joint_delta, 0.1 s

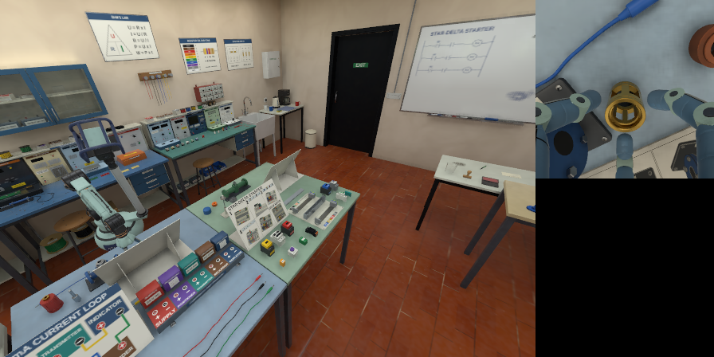R joints -36 14 105 -8 52 -19, 357 263 906, -1 0 -100, 50 87 0, 52, tips 0 -34 146, 29 17 146, -29 17 146. Torso joints 168. Base. Camera 1438 863 1894, -83 22 -52, 29 95 -7

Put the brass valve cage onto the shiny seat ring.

R501504504499490500502t500499501i501501501m499501501 B500500500
